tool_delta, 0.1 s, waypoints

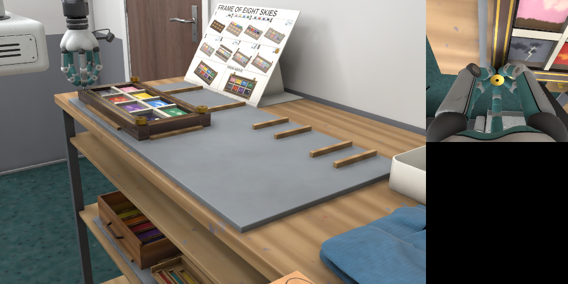R -385 298 1298, 0 100 -1, -26 -1 -97, 21, tips 0 -18 147, 17 -5 146, 11 15 147, -12 15 146, -17 -5 146. Base. Camera 369, 0 36 93, 100 0 0

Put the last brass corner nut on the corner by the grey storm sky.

R501501500500500501486t500511494i488507493m492486491r508488492l514504492 B500500500
